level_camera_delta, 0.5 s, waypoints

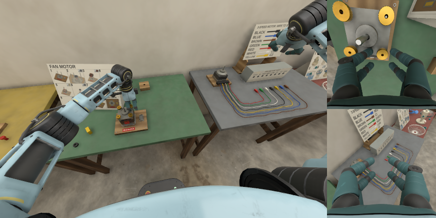R 518 206 492, 58 57 58, 71 0 -71, 28, tips 18 -22 131, 19 22 131, -19 22 131, -19 -23 131. L -185 507 413, -1 100 0, -25 0 97, 35, tips 19 26 131, 19 -25 131, -19 -26 131, -19 26 131. Base. Camera 1445, 0 79 61, 100 0 0

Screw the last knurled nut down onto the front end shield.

R500500500500500500499t500500500i500500500m500500500r500501500 L503498502500500500499t500500500i500500500m500500500r500500500
